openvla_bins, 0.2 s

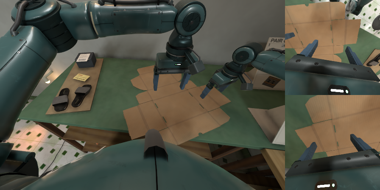R 348 -13 519, -3 61 79, -93 27 -25, 110. L 98 -33 387, 0 67 74, -100 4 -4, 90. Base. Head 5 48. Camera 487, 0 -67 -74

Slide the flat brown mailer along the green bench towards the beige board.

128 128 128 128 128 128 255 130 156 146 128 112 111 162 128 128 128 128 128
